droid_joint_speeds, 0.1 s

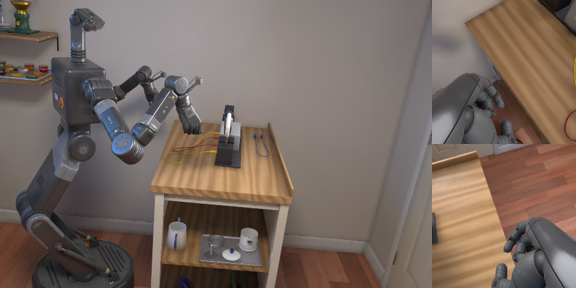R joints -2 63 43 121 73 -115 97, 323 -452 262, 28 57 -77, 28 -82 -50, 9, tips 18 30 107, 18 64 108, 6 43 74, -10 40 66, -22 39 59. L joints 46 26 -38 117 40 -114 107, 445 104 162, -1 -54 -84, -66 -63 41, 10, tips 17 -29 106, 17 -65 108, 6 -43 74, -10 -40 66, -22 -39 60. Torso joints 377. Base. Camera -508 -1844 812, 53 77 -35, 84 -54 9

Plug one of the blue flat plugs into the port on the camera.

[0.00, 0.00, 0.01, 0.01, 0.00, -0.01, 0.01, 0.91, 0.000, 0.000, 0.000, 0.000, 0.000, 0.000, 0.000, 0.000, 0.000, 0.000, 0.000, 0.000, 0.000, 0.000, 0.000, -0.01, 0.01, 0.01, 0.01, 0.00, 0.00, 0.00, 0.89, 0.000, 0.000, 0.000, 0.000, 0.000, 0.000, 0.000, 0.000, 0.000, 0.000, 0.000, 0.000, 0.000, 0.000, 0.000, 0.000, -0.042, 0.113, 0.38]
